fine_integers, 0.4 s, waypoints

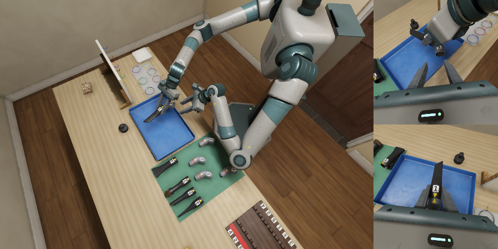R 675 277 105, 37 50 -78, 76 -65 -6, 36. L 546 257 126, 66 -2 -75, 0 -100 2, 54. Camera 449 768 995, 6 -42 -90, -99 -12 -1
67463,27729,10527,-24611,-10977,-8143,3561,54601,25689,12647,29154,100,11085,5424

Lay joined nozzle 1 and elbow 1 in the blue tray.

75112,21151,6230,-24441,-11111,-8833,2585,53150,36114,12530,29484,2848,11845,5124
